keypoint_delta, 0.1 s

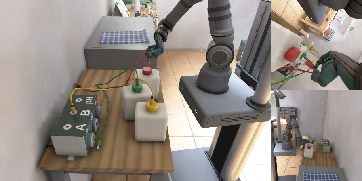R 50 377 817, -82 34 -47, 49 -3 -87, 0, tips 14 31 91, 16 44 92, 5 38 53. Base. Camera 591, 0 57 82, 100 -1 0

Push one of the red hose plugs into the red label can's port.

R502503498500503501500502501t502506497i501494496m500500500
